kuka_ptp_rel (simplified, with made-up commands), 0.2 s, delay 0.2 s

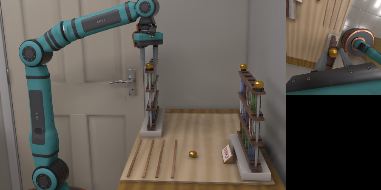R joints -4 -6 81 0 104 -128, 565 35 331, 0 0 -100, -74 -67 0, 42. Camera 1047 -1423 560, -32 92 -23, 95 33 -3

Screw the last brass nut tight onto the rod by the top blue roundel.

PTP_REL {A1 3.22, A2 2.24, A3 -0.47, A4 0.04, A5 -1.74, A6 -5.77}
